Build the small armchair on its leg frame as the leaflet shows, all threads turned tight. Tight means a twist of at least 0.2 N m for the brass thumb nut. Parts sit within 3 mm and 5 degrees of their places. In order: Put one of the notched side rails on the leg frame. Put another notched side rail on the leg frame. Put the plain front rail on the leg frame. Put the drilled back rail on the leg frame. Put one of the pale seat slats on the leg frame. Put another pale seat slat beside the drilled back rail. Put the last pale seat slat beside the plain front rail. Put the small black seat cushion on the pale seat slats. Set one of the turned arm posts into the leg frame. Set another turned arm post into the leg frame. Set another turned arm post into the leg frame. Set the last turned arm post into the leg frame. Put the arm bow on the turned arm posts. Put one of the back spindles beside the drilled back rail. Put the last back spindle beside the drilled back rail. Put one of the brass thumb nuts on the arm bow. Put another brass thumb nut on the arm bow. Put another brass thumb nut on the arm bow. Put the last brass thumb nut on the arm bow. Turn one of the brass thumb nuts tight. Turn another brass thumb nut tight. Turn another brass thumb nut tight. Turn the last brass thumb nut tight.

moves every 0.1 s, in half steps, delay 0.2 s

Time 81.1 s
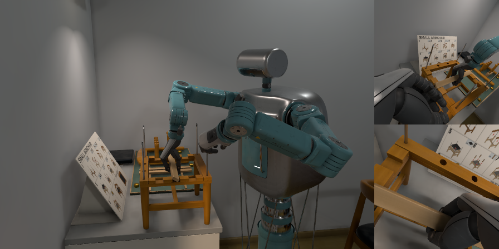C513 R489615542546587483413548513000t515545622i524554625m506553624e492543618 L523569477534557575594475477008t515465624i524442625m506441625e593567446

Rt500480500i500518500m500518500
Rt500484500i499516500m500515500
Rm500509500
Ri500504500
hold
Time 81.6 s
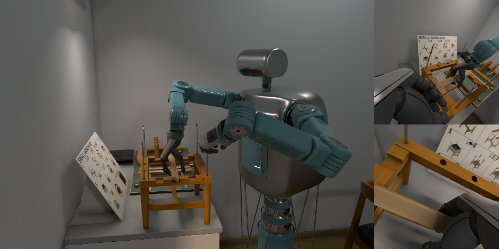C513 R489615542546587483413548513033t515523625i524571625m507571625e492543618 L523569477534557575594475477008t515465624i524442625m506441625e593567446

hold
R496498501502498508500
R492496502503494522500
R488494501504492534500
R488492501504490536500
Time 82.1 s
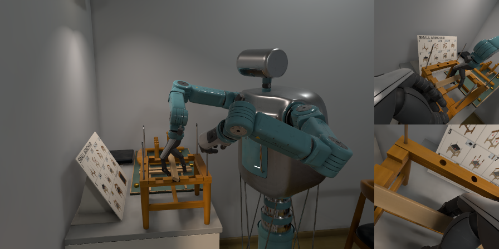C513 R489615542544588483412546512041t515519624i524575625m507575625e492542618 L523569477534557575594475477008t515465624i524442625m506441625e593567446

R490490500504490536500
R492490502505490538500
R494490499505492538500
R498490500506492535500
R500488500506490535500e509490479
